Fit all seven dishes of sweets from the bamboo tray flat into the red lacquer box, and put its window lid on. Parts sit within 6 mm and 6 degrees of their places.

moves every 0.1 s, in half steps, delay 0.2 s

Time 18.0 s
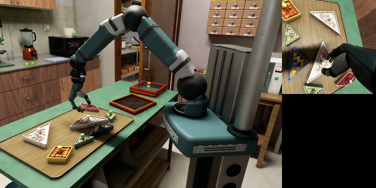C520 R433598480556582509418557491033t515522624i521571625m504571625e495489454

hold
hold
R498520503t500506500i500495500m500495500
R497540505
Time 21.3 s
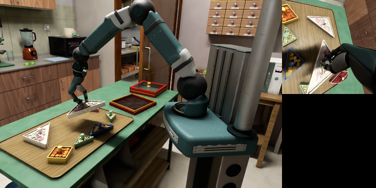C520 R431590480547587513413548492004t515537624i522562625m504550625e501483451

Rt503512496
Rm500498499
hold
hold
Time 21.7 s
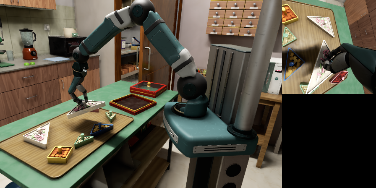C520 R431590480547587513413548492003t516538624i522562626m504550624e501483451

hold
hold
R513496516501508503500
R527496535501518503500
R542496553499528504500
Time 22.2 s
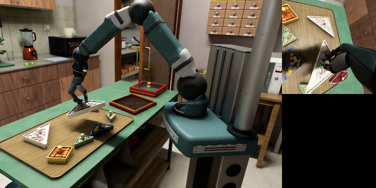C520 R431590480547587513413548492003t516537624i522563626m504549624e501483451

R552498562499532504500
R556500567499536504500
R556502570499536504500
R555502572500536507500
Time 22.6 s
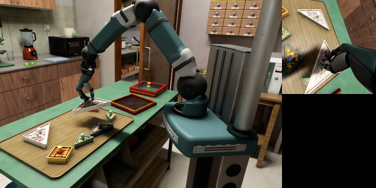C520 R439589490546589505411545509003t516537624i522563626m504549624e506480455

R556504570500536507500
R557502568501536506500
R559502569501536506500
R559504569501536506500
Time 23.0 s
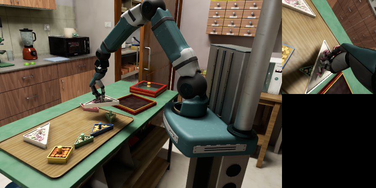C520 R451590504541591492415541533003t516537624i522563626m504549624e512478460

R557506568501536506500
R559504569501538506500
R559504569501536506500
R561504571501536506500
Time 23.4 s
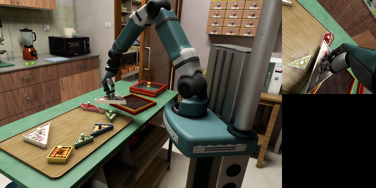C520 R462591519533592481426538555003t516538624i522563626m504549624e518478465

R559506569503536507500
R555510562503532507500
R545516548502524504500
R529526532501514503500
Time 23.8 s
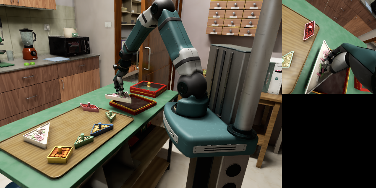C520 R474593533522594474442534574003t516538624i522563626m504549624e523479471

R516532516502508501500
R505528506
R502518501500500500500
R502508501
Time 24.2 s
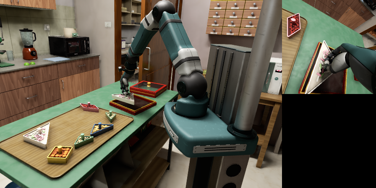C520 R480598540516595472451532581003t516538624i522562626m504549624e524481476

hold
hold
hold
R501502498502500501500
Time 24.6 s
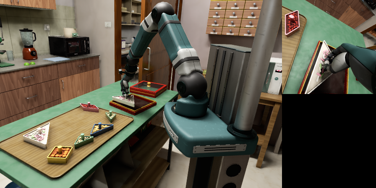C520 R481601540516595472452532581003t516538624i522562626m504549624e523483477

R502504497503498502500
R502508497
R501514498
R501520498500500500500
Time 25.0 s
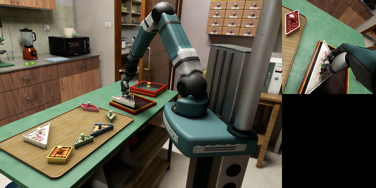C520 R481602540516595473451531581003t516538624i522562626m504549624e524482477

R500520500
R500520500
R503520499
R504518498
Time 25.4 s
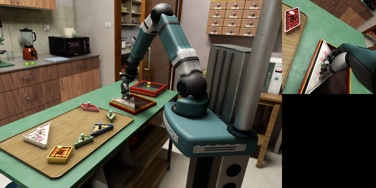C520 R481605540516595474451531581003t516538624i522562626m504549624e523484479

R502512497
R500506493
R498502492
hold
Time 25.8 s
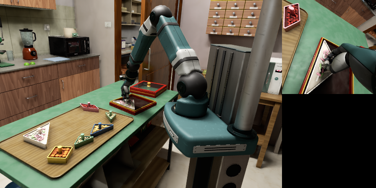C520 R482609540516595474451531581003t516538624i522562626m504549624e522486480

hold
hold
R500500500t501506498i499494498m500499499
R500498500t501500500i500499500m500499500
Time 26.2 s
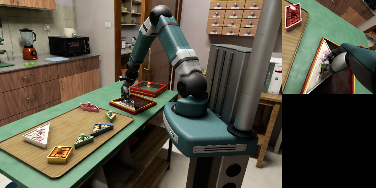C520 R482610538516595474451531581003t516538624i522562626m504549624e522485480

Rt500498500i500502500m500502500
Rt500496500i500504500m500504500
Rt500490500i500509499m500517500
Ri499509499m500519500
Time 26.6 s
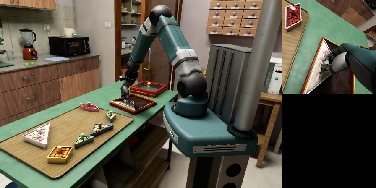C520 R481610538516595474451531581006t516536624i522564626m504550625e522485480

Rt499496501i499503500m501513500
R500490500t499492500i499505500m500510500
R500476500i500501500m500505500
R493458493500498500500i500499500
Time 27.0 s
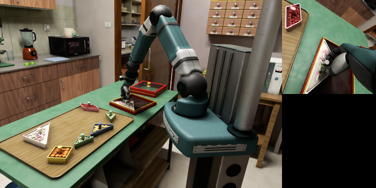C520 R481610538516595474451531581028t516527624i521573625m504568625e522485480

R482446480500496500500t500498500i500498500
R464446464500490500500
R448456448498486499500
R436470434496484499500
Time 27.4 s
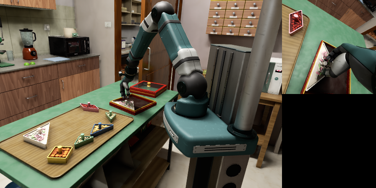C520 R480601537516595474449530581037t515521624i521573625m504573625e523481475

R426484428496482499500
R420494421497480501500
R419498420497480501500
R420500419497480501500
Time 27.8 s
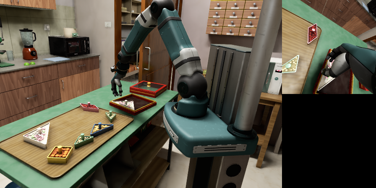C520 R467594524520595475440532573037t515521624i521573625m504573625e521478467

R420500419498480499500
R420500419497480498500
R418500418498480499500
R420502419498480499500
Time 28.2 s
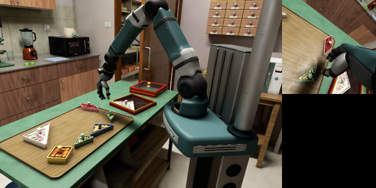C520 R451594507524594477430533563037t515521624i521573625m504573625e514478462

R420500419498482499500
R420500419498482499500
R421500417498482499500
R423500418498484499500
